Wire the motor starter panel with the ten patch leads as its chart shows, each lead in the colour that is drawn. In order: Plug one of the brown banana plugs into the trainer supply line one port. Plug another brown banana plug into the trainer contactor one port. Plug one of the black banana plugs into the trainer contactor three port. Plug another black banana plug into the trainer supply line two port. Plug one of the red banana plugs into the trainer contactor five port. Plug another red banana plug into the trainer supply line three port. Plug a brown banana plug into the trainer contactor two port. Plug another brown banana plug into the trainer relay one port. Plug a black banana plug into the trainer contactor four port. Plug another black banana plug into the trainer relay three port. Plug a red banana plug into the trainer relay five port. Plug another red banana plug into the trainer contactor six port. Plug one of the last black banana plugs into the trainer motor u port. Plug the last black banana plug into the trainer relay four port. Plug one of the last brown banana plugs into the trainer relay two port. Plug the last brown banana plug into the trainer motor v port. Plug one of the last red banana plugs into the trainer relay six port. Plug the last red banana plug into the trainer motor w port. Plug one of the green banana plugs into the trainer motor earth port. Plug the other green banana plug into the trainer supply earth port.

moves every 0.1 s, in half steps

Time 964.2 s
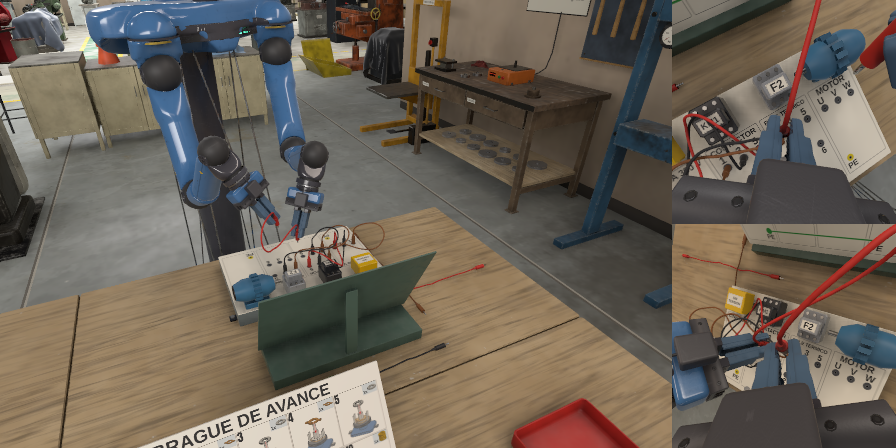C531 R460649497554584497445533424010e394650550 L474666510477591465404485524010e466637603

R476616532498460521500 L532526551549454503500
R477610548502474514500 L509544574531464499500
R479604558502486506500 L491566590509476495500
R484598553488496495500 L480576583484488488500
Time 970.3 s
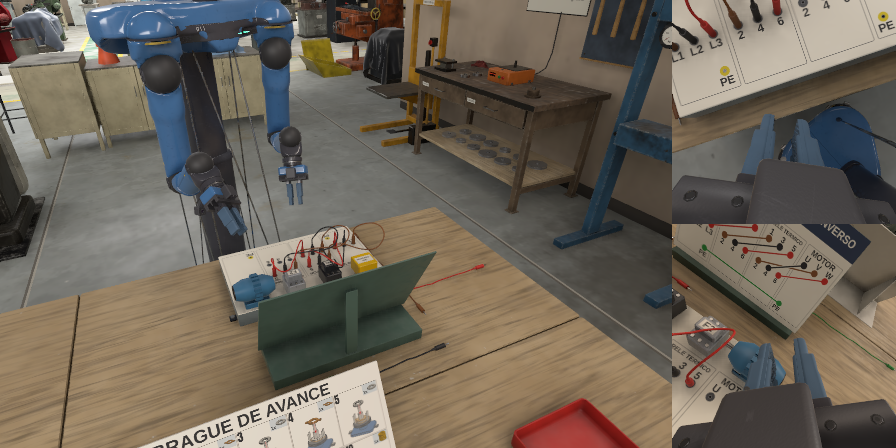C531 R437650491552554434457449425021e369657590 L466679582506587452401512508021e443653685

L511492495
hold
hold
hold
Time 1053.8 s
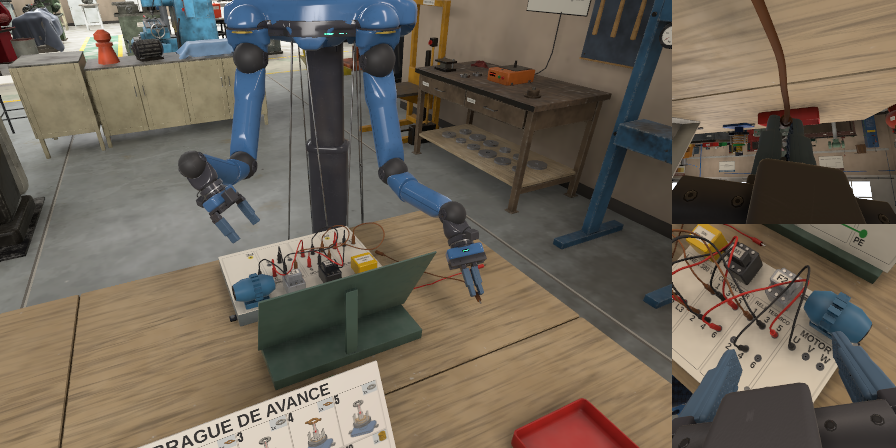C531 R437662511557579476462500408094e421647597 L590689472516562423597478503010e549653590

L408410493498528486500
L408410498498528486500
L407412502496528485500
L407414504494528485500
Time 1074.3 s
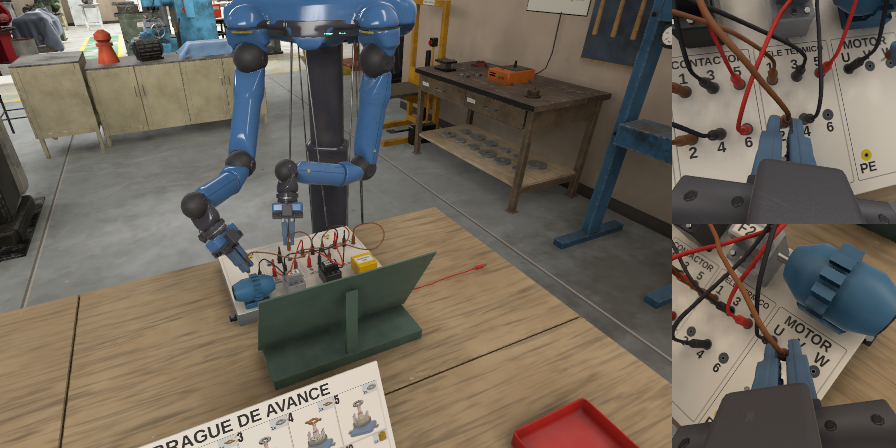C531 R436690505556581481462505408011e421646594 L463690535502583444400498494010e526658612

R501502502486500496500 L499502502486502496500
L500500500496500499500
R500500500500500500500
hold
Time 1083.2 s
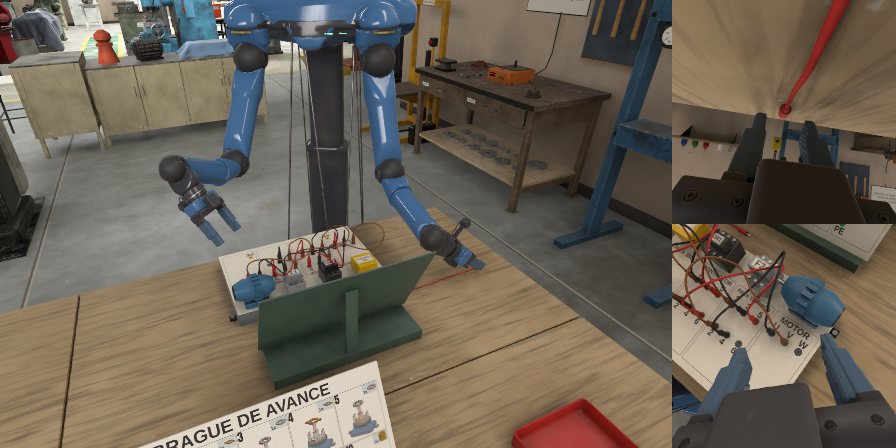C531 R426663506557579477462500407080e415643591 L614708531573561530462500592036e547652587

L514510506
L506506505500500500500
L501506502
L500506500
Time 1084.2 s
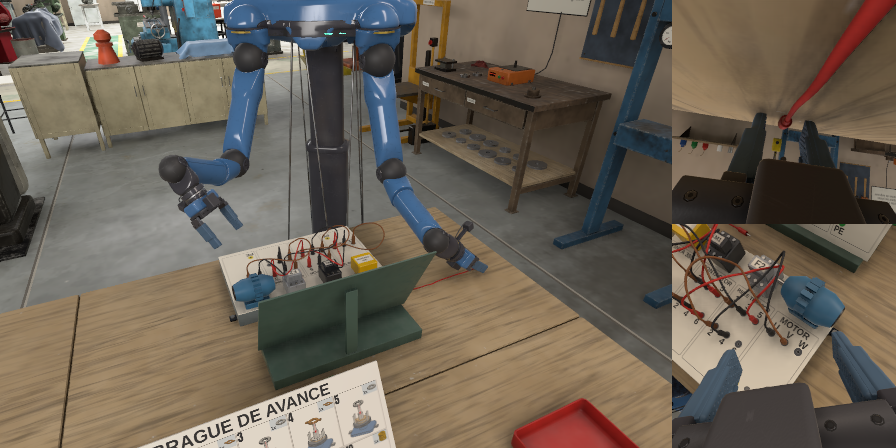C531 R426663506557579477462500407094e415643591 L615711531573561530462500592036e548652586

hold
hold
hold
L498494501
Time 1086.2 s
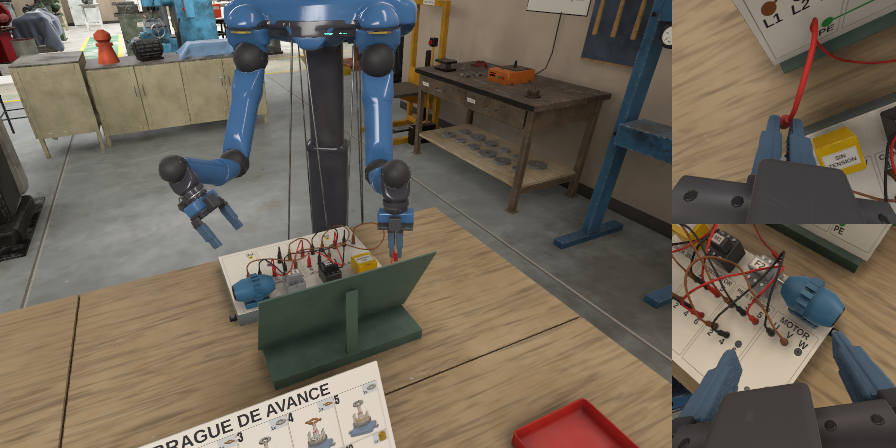C531 R426663506557579477462500407094e415643591 L539675498500598478401504516010e537652583

L402414470481470537500
L403412474481472537500
L405412480483472536500
L406408484488472537500
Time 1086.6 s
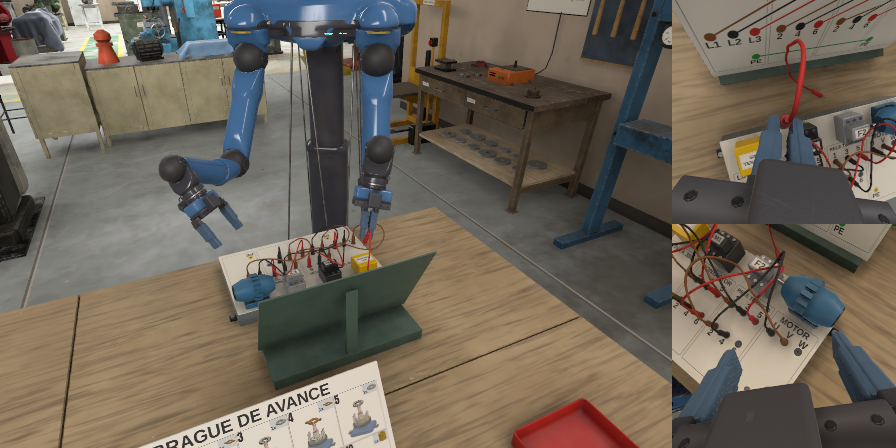C531 R426663506557579477462500407094e415643591 L517655493481591463403478495010e533650579

L407406489490474538500
L408406493490476538500
L409406495493476540500
L410406499495478539500
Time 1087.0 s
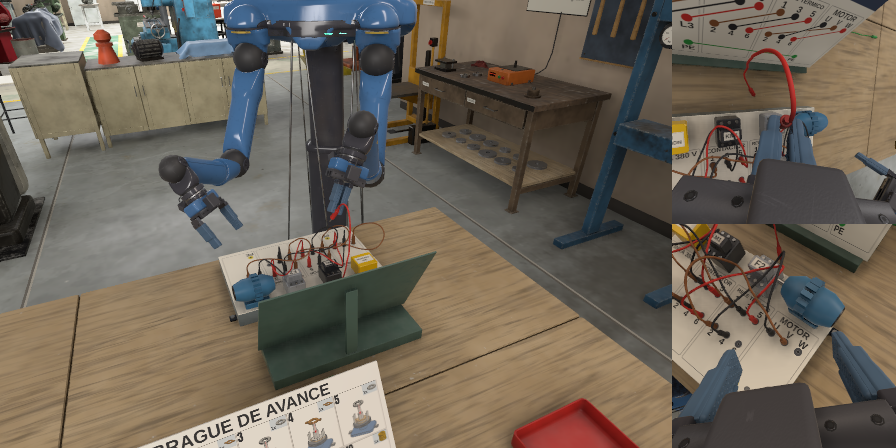C531 R426663506557579477462500407094e415643591 L497635491465580452416450479010e528646573

L409406501497478538500
L409406503499480540500
L410406507499482540500
L409406510501482539500
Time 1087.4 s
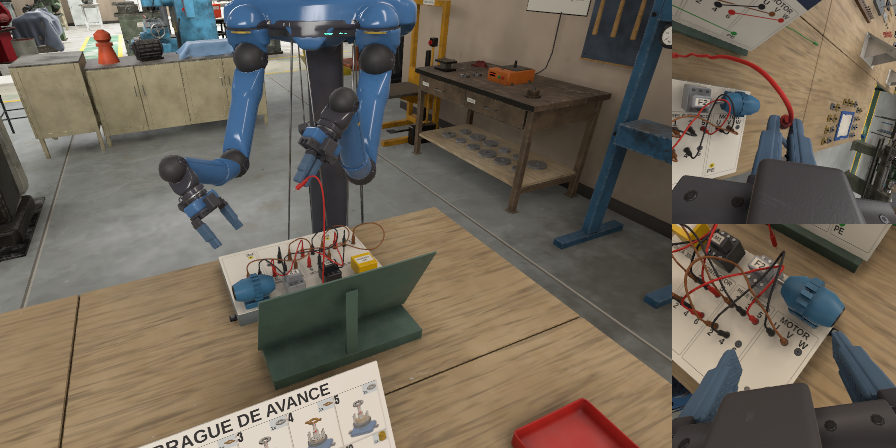C531 R426663506557579477462500407094e415643591 L476614492451567444439428468010e519641567

L409408510503484539500
L409408510502484537500
L409410510504486536500
L410410512506486536500
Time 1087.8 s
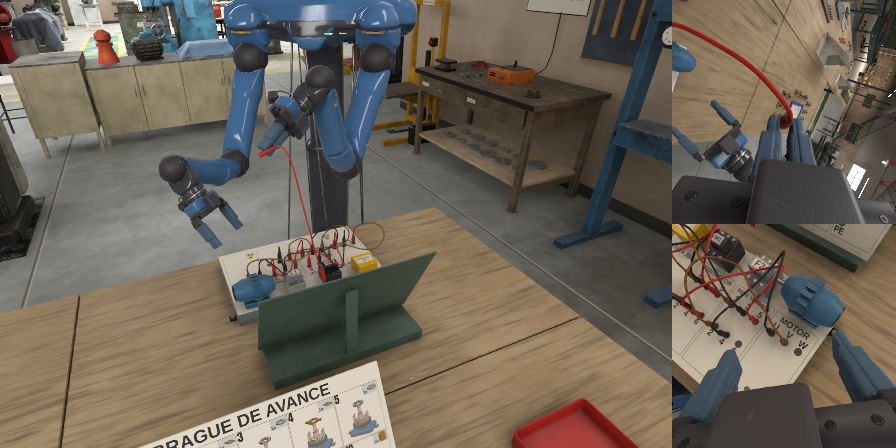C531 R426663506557579477462500407094e415643591 L456593494441553439466415459010e507633562

L412412513504486534500
L415416514503488530500
L425426515503490526500
L435436515504492522500
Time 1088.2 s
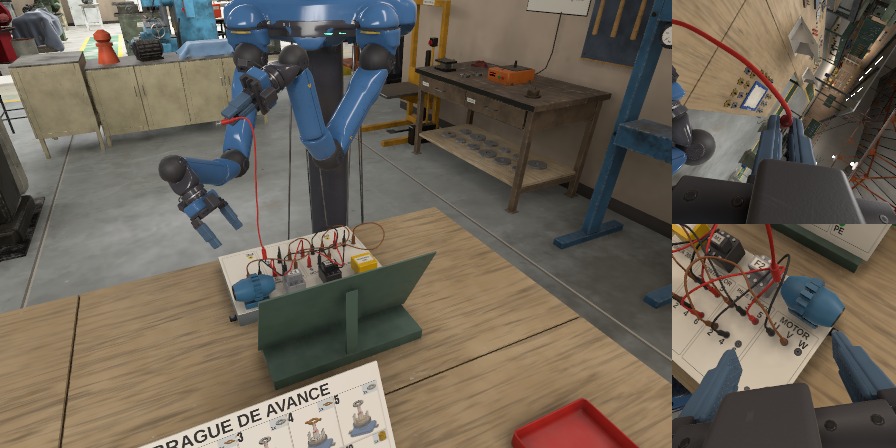C531 R426663506557579477462500407094e415643591 L437575497436541435491412454010e494624561

L449450511503494516500
L463462509501496510500
L481480506500498506500
hold
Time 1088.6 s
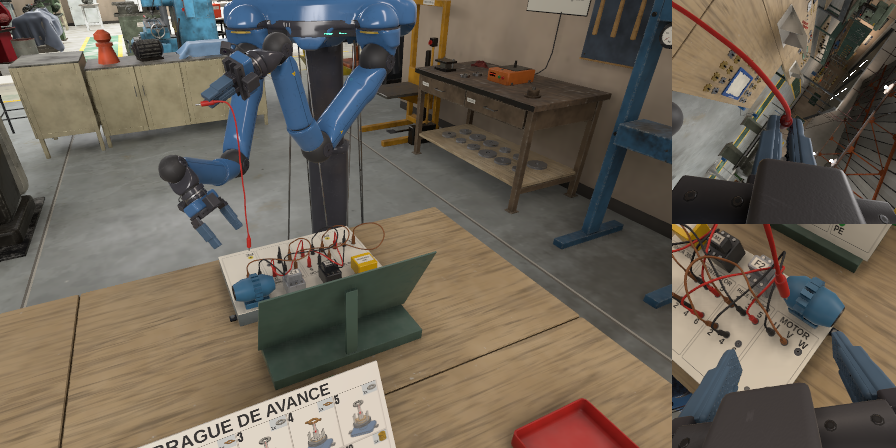C531 R426663506557579477462500407094e415643591 L428567499435536434500412452010e487619562

hold
hold
hold
hold
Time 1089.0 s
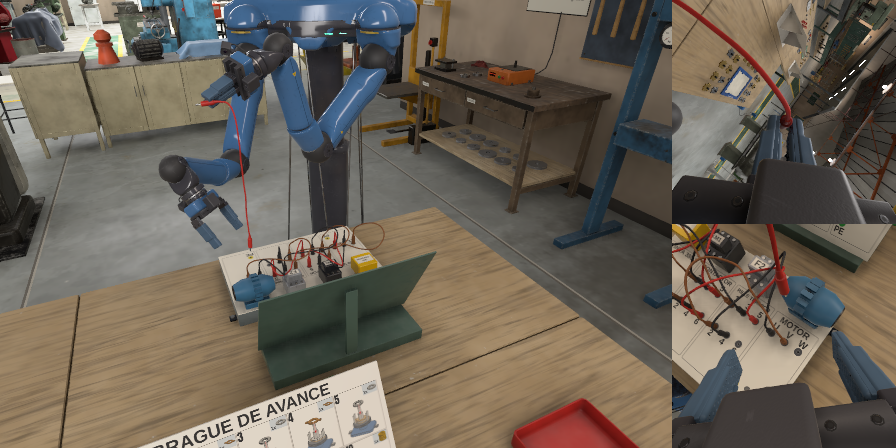C531 R426663506557579477462500407094e415643591 L428567499434536434500412452010e487619562

hold
hold
hold
hold
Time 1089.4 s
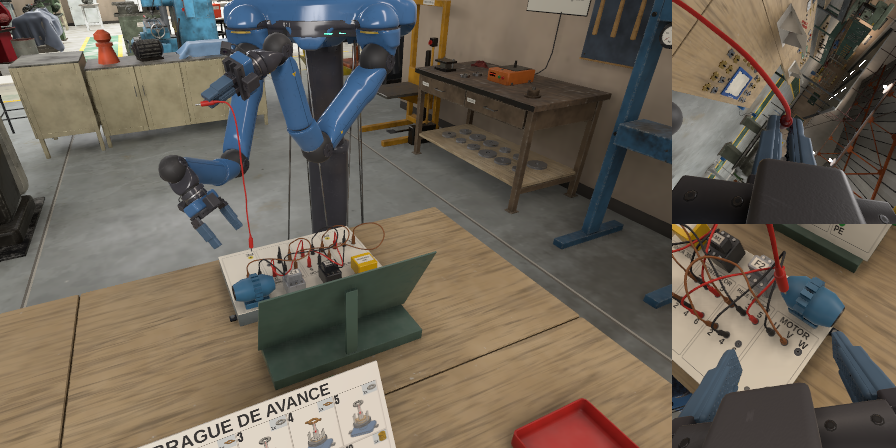C531 R426663506557579477462500407094e415643591 L428567499434536434500412452010e487619562

hold
hold
hold
hold
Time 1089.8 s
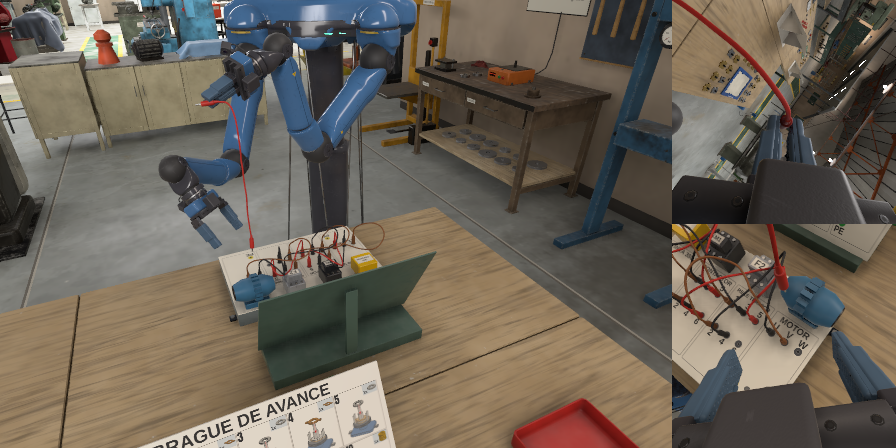C531 R426663506557579477462500407094e415643591 L428567499434536434500412452010e487619562

hold
hold
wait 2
R512498492500500500460
R529496483499500502460
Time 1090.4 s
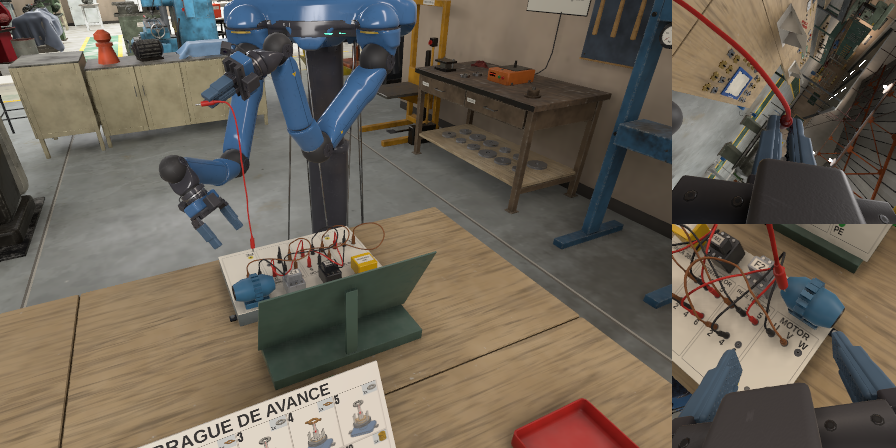C531 R427663505557579477462500407094e416643590 L428567499434536434500412452010e487619562

R544496473497500503460
R555496467495500504500
R556496471
R548496478498500501466
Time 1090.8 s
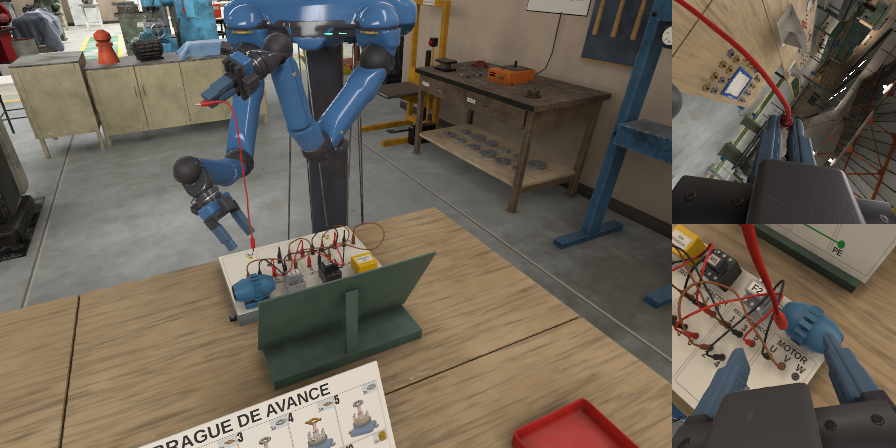C531 R438662499555580475463497407070e420641587 L428567499435536434500412452010e487619562

R535498486
R522500491
R512500497
hold
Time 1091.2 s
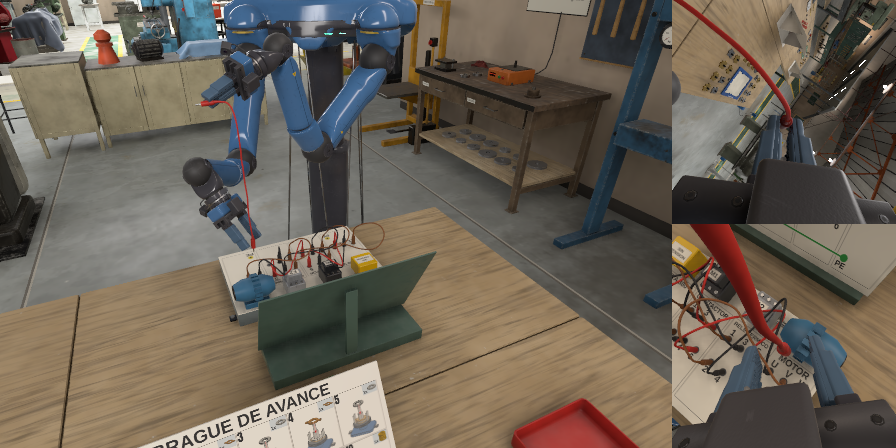C531 R444662496555580475463497407050e423641586 L428567499434536434500412452010e487619562

hold
R504498499500502500460
R508496498501502502460
R506498498501500502460
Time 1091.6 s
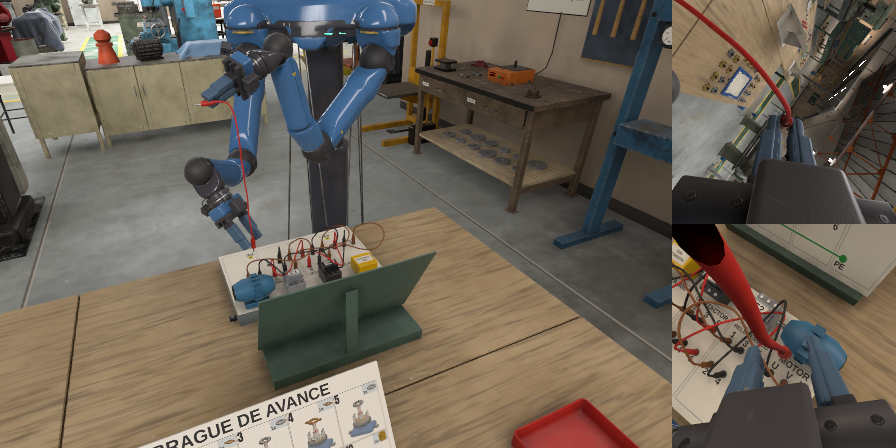C531 R445661496554580475462497408039e423641586 L428567499434536434500412452010e487619562

R502498499498500501460
R500498500498500501469 L500498500
hold
hold
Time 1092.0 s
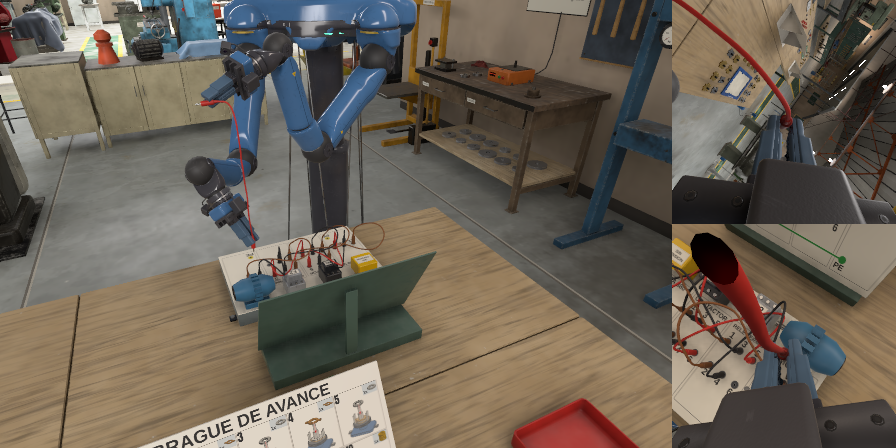C531 R445661496554580474462496408011e423641586 L428567499434536434500412452010e487619562

R501500502 L501506502499500498500
L506536500497500484500
L512570499493502469500
L516598499492506459500
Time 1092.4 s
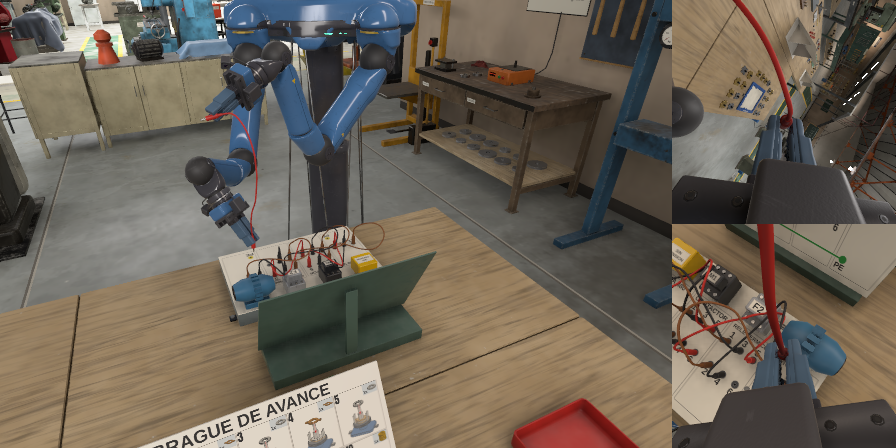C531 R445661496554580474462496408010e423641586 L430578498440544433485412456010e488622564

L521614502494508452500
L526618505495510447500
L529618508497514447500
L534620511501516446500
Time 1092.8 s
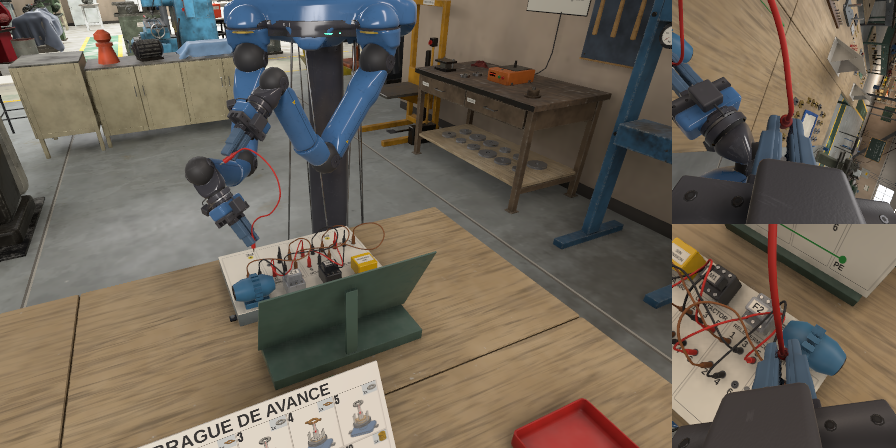C531 R445662496554580474462496408010e423641586 L436604500455563436447424462010e493632571

L539618514503518445500
L542616515506522448500
R496500501502500499500 L542614517511524451500
R471506508513500501500 L545614518516528454500
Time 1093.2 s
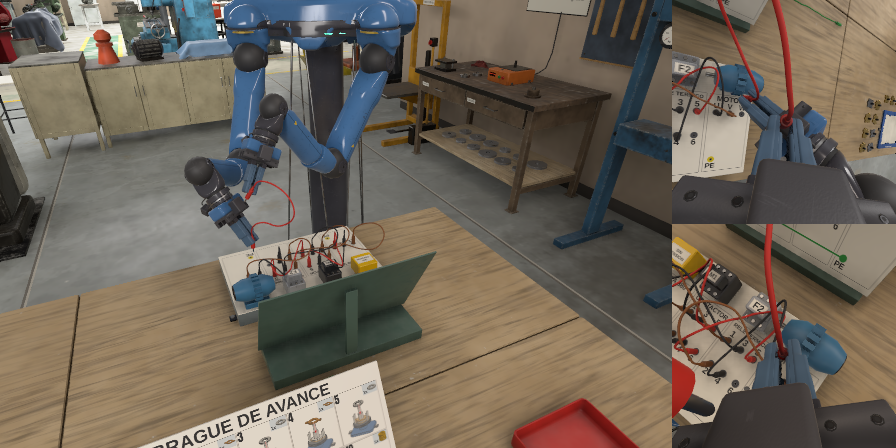C531 R444662496554581476462498408010e423641586 L445631503473580447416453471010e498639576

R446512514524500503500 L545614520521532457500
R441520511531502508500 L538614522528532467500
R447530505536502508500 L529616527535532475500
R462534498534502509500 L512610540535526486500
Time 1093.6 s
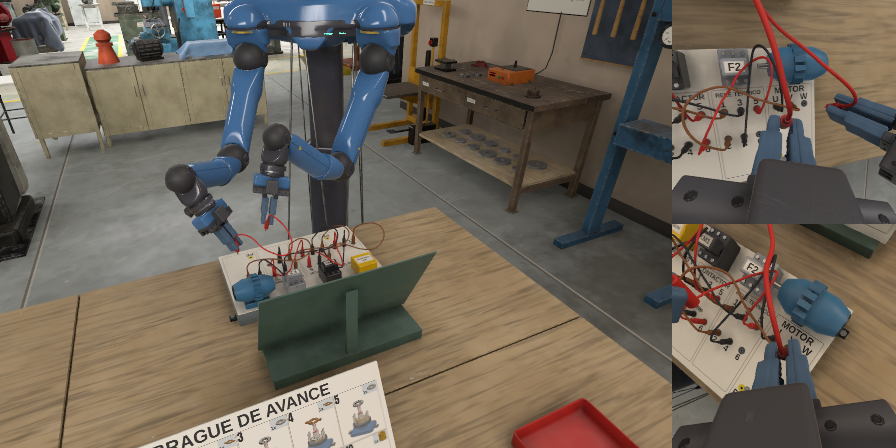C531 R431667498550586496460519410010e418634578 L453657509484595472403480487010e504643578

R478538496528502509500 L493604556527516494500
R492550500521500508500 L482596566512508497500
R497560505512498505500 L478590567494502493500
R498568509489498497500 L480584554473498487500
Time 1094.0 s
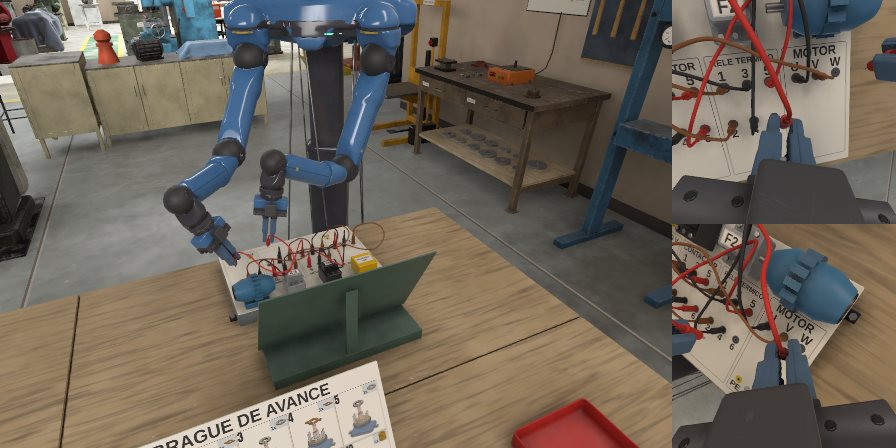C531 R430680498547588507460528413010e417627572 L449679522488596476402485491010e508649588

R498568513468498489500 L488576539459498481500
R496550516460500484500 L493554525455500480500
R498528513462502484500 L496532514458502483500
R498514509469502486500 L496518509465502487500
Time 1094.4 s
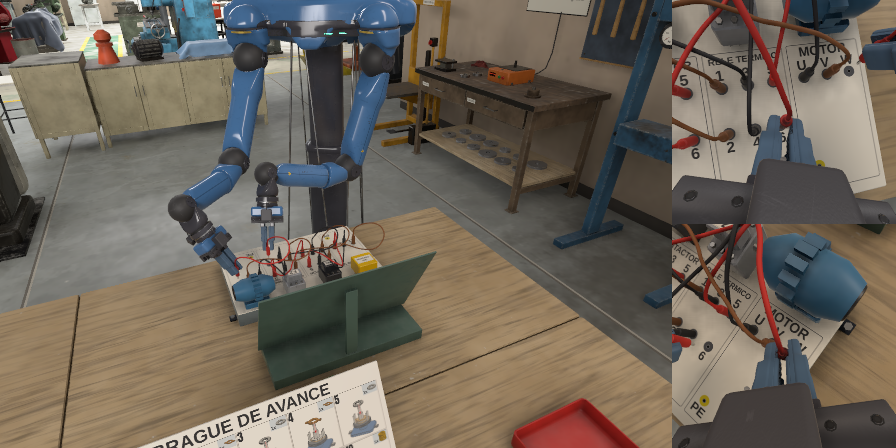C531 R429689501556581483462507408010e417640586 L448690527501585447400497494010e512654601

R498508507474500491500 L496510507472502491500
R499502504486500496500 L499504502484502494500
hold
R500500500 L500500500
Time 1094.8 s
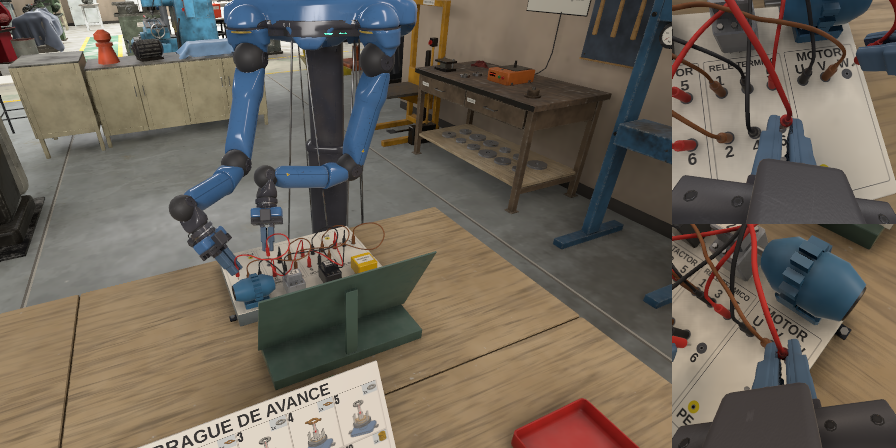C531 R429690501558578476462500407010e417644592 L447690528503579438400500495010e513655605

R500502500500500500500
R500500500
hold
hold
R498510501 L501510502
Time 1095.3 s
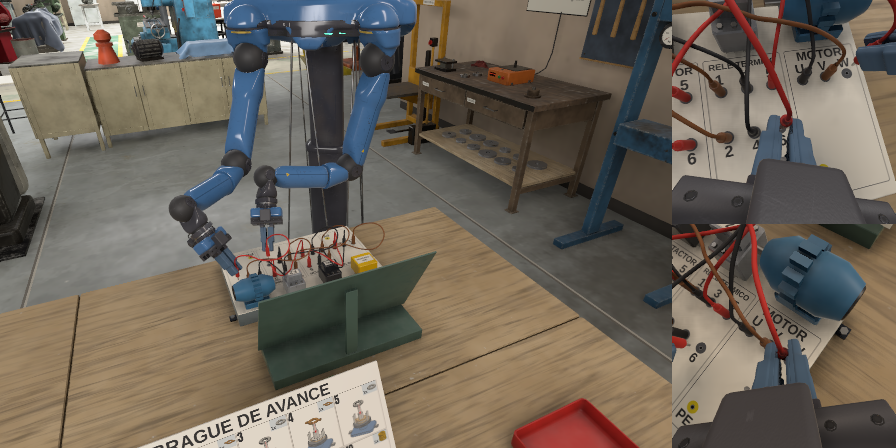C531 R429690501558578476462500407010e417644592 L447690528503579438400500495010e513655605

R494520502 L501522502
R494520502 L501522502
R498516501 L501518502
R500514500 L501516502
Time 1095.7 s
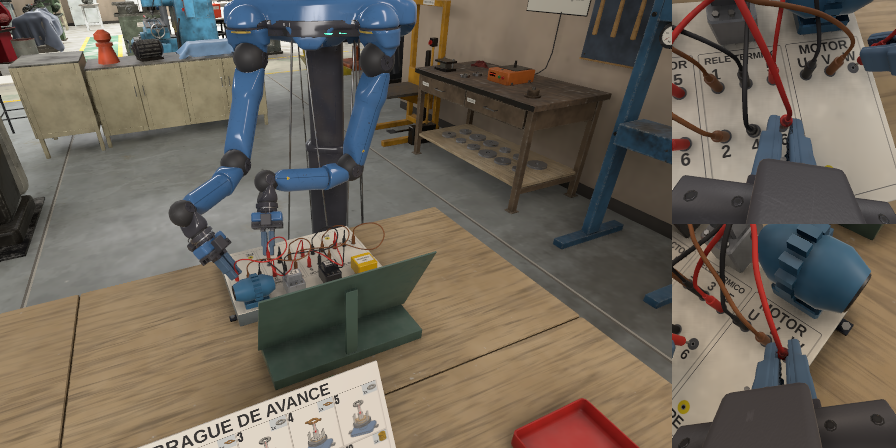C531 R428694502558578476462500407010e416644592 L447695528503579439400500495010e514655605

R500512500 L500514500
R500510500 L500512500
R501508502 L500508500
hold
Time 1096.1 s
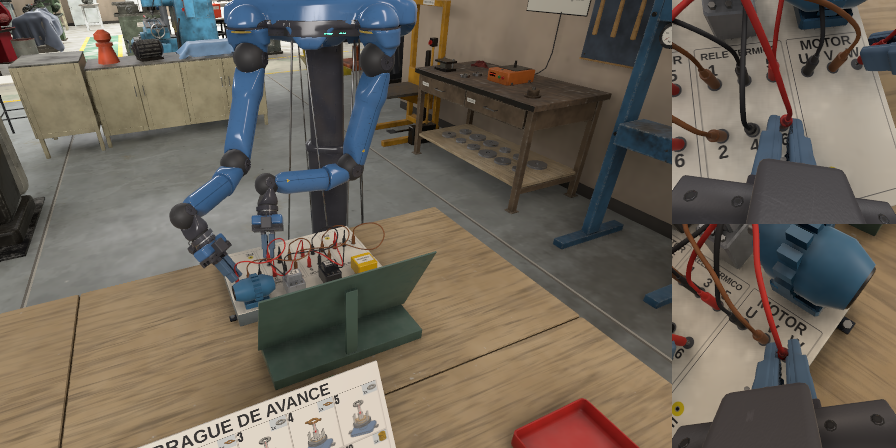C531 R428696502558578476462500407010e416644592 L447697528503578438400500495010e514655605

R500506500501500502500
hold
hold
R500512500500500500500 L500514500
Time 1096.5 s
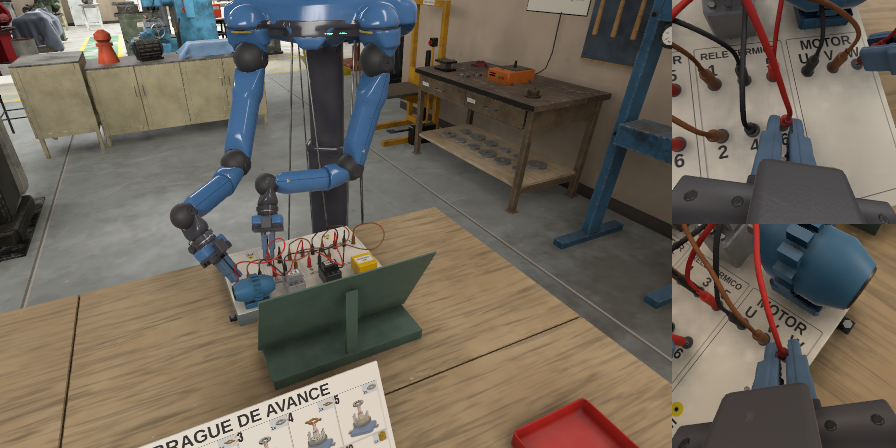C531 R428696502558578476462499407010e416644592 L447697528503578438400500495010e514655605

R500520500 L500522500
R500522500 L500524500
R500526500 L500526500
L500526500
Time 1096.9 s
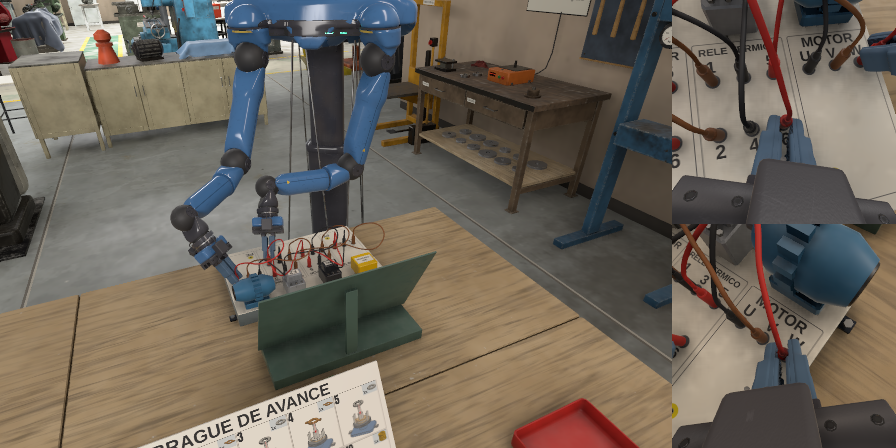C531 R428699502558577475462498408010e416644592 L447700528503577437400499495010e514655605

hold
R502510499 L500512500
R502506499 L502506499
R502504499
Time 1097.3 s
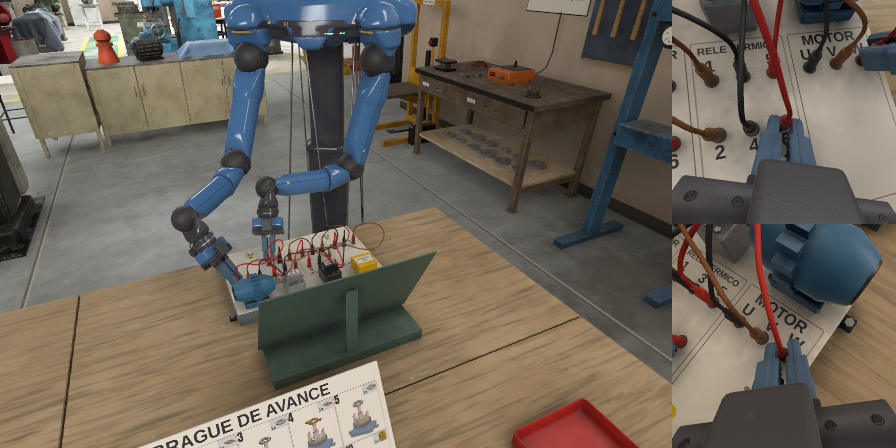C531 R428699502558578475462499407010e416644592 L447700528503578437400500495010e514655605

hold
L500506500
R500504500
L499500498500500500500
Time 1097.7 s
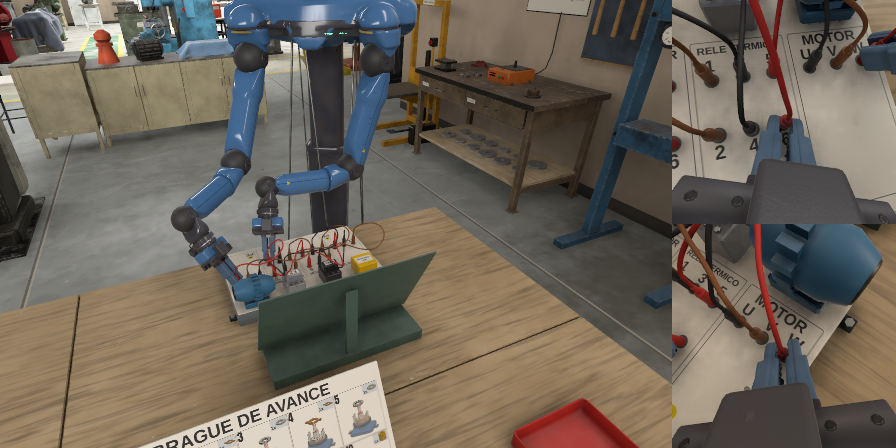C531 R428699502558578475462499407010e416644592 L447700528503578438400500495010e514655605

hold
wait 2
R500504500500500500511 L499500498500500500511
hold
hold
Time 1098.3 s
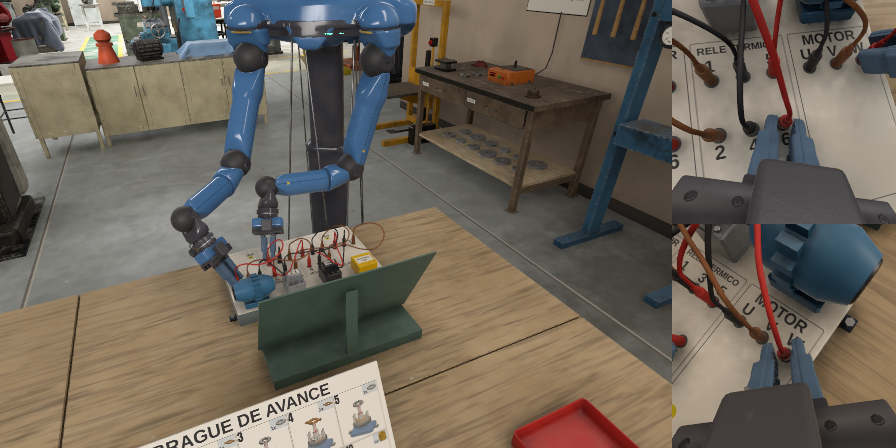C531 R428699502558578476462499407021e416644592 L447700528503578438400500495021e514655605

hold
R501498502 L501498502
R490476507 L499478513
R474450512 L499452525502500501500
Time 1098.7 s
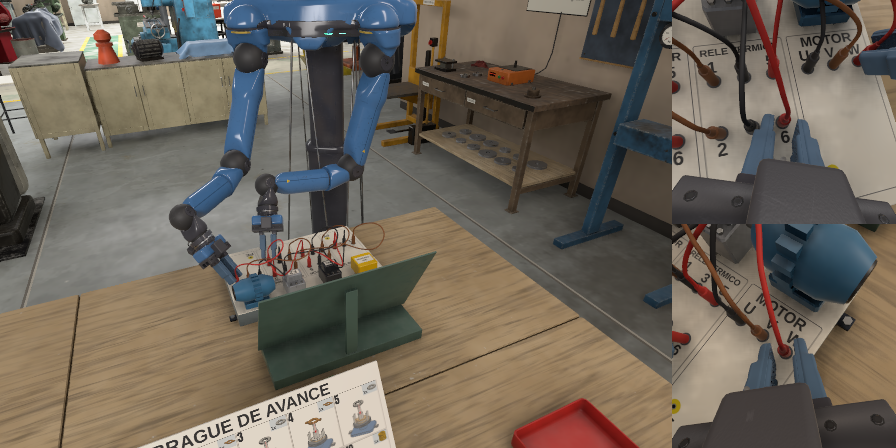C531 R426696502558578476462499407021e416644593 L447696530503578438400500495021e514655606

R450440521497500505500 L492426531509496510500
R426446534493502510500 L481406528514490519500
R411460545489504514500 L474396512511486524500
R403472553489504518500 L473390493506484527500
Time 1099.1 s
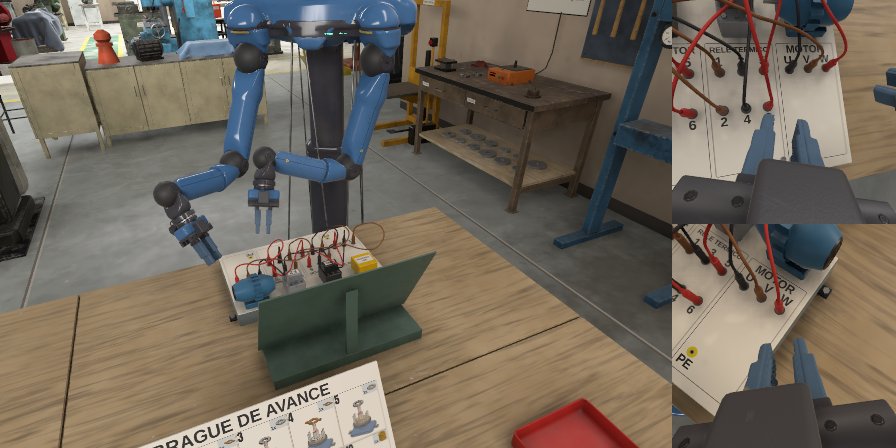C531 R409685511550581469460490409021e413647599 L443675534495583444402485487021e512654605

R402480558489504520500 L479386483497482524500
R403482561489504520500 L486384481489482520500
R406478565488506522500 L491384484487482518500
R407474567488508524500 L496384485484482517500
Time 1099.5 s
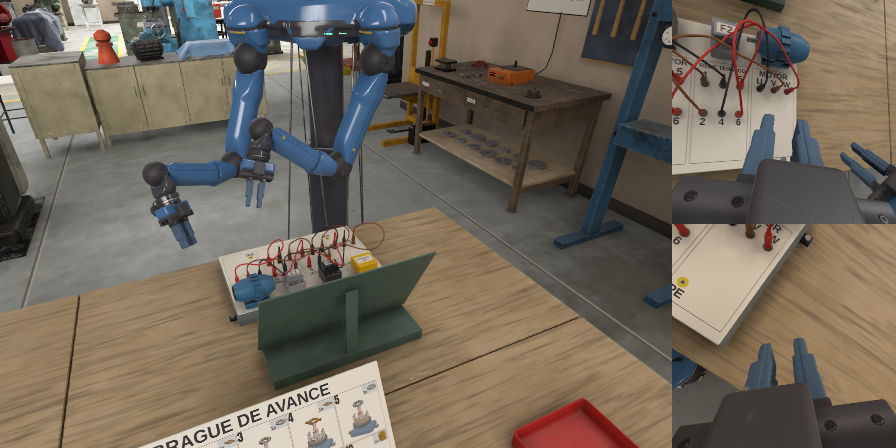C531 R387680525535585460459475412021e411652610 L440649530490577437408468476021e504651600

R407468560488510524500 L496382487485484519500
R407462552486510523500 L495384489487484520500
R409456539485510521500 L495392491489484520500
R418454526487510518500 L493404492492488521500
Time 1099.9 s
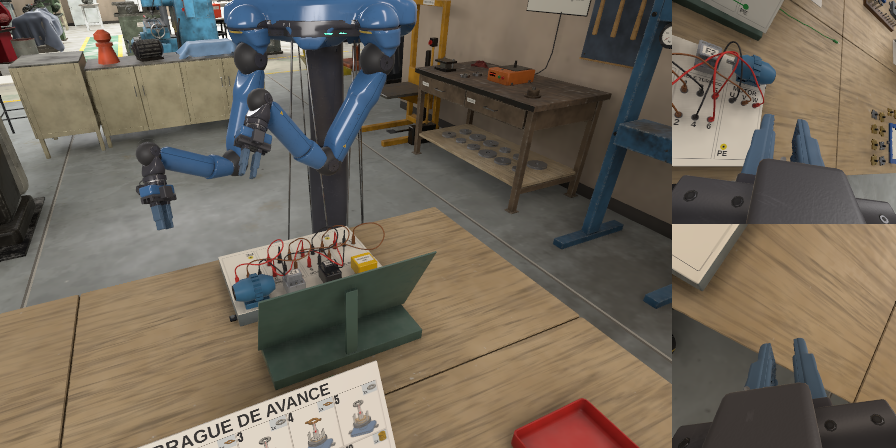C531 R367671535517584448458459419021e409653617 L439624528486569429418452469021e494645595

R431460520490510517500 L494420493493492519500
R447470519494508514500 L496438495494494514500
R470480513496504507500 L499462496496496509500
R491492505
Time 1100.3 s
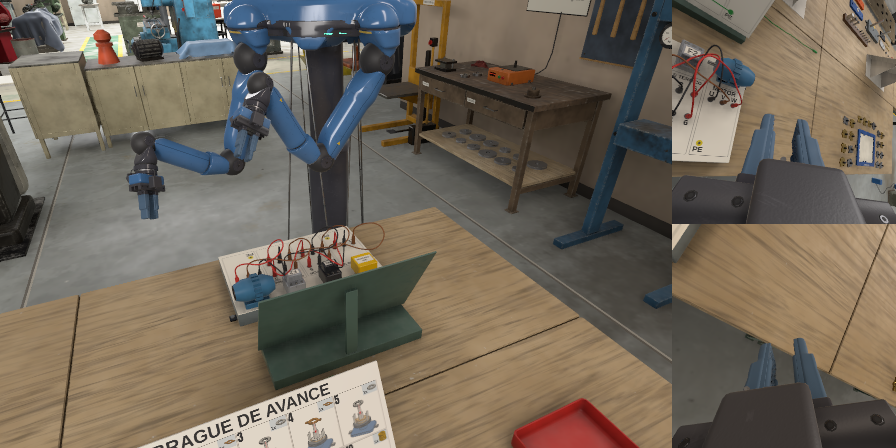C531 R358665538508582444458452423021e406653618 L438613527483565426424443468021e488640592

L500498500
R500500500
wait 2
B500499501
B501495506
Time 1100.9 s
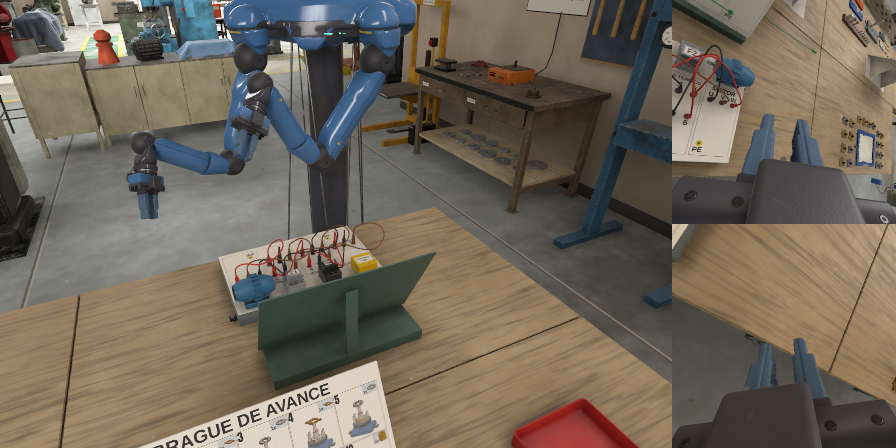C531 R358665538508583444458452423021e406653618 L438613527483565426424443468021e488640592

B502490514
B503484523
R496502499500500500500 B504478531
B506472538
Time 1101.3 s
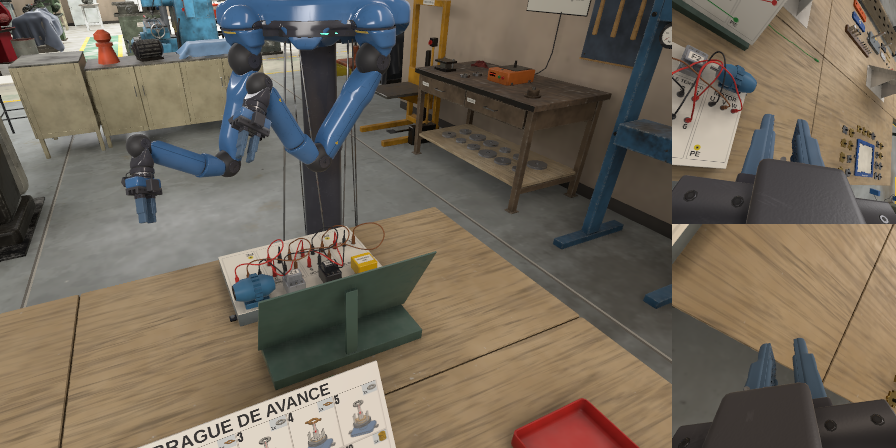C531 R359665530512582445464452420021e402653613 L440613524488565425427443463021e485640592

R498502499 B507467546
B508463553
B510459559
B511455564
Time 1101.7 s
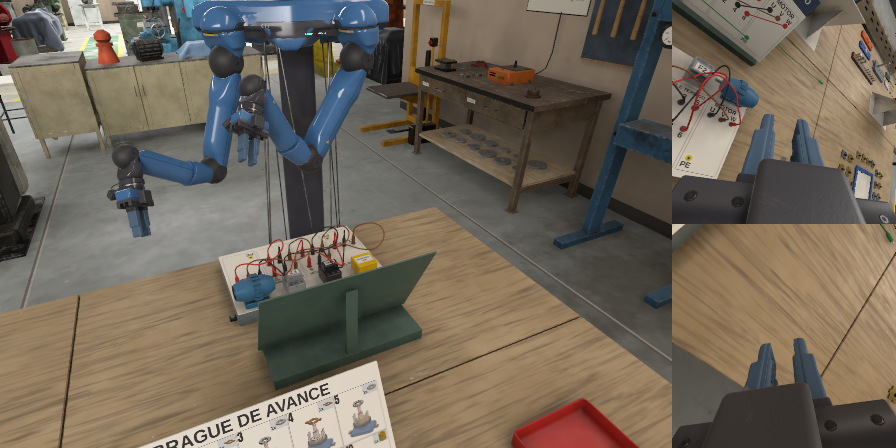C531 R363665510521582447477452416021e392653599 L443613517500565424434443452021e477640592

B512451569
B512448573
B513446576
B514445578
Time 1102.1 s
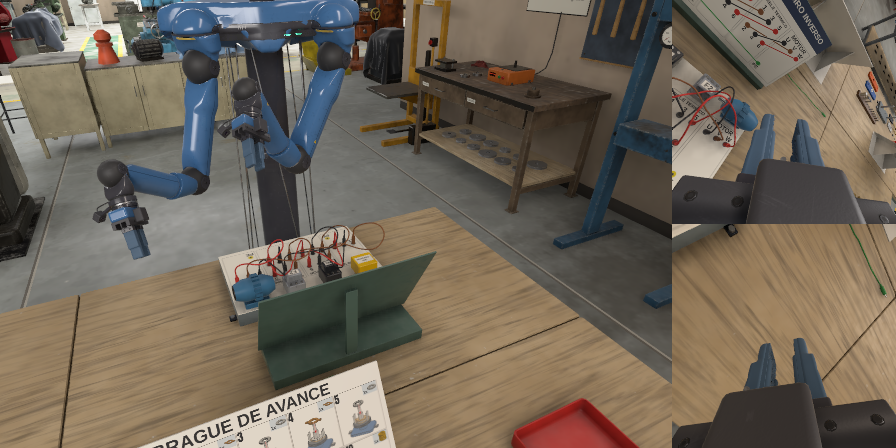C531 R373665483532582453496452412021e382653576 L450613508517565426446443438021e467640589

B514444580
B514444581
B514444580
B514445578
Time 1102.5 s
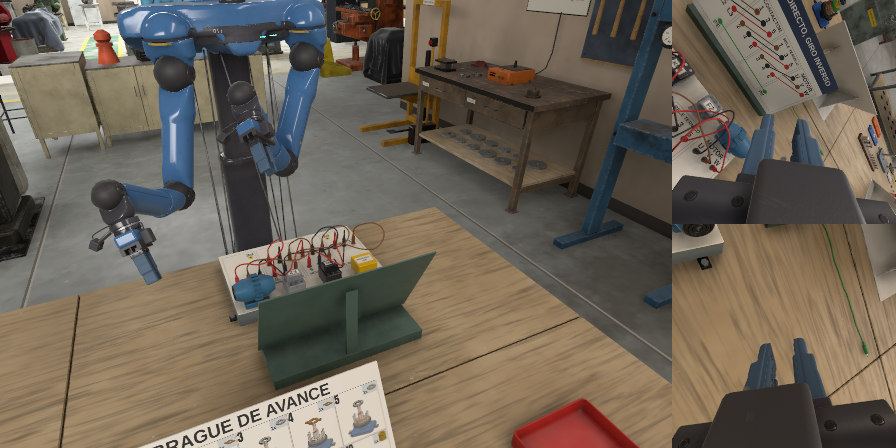C531 R392665458543582463518452414021e377653550 L460613501535565432463443426021e456640583

B513446576
R500500500 B513449573
B512451569
B511455564
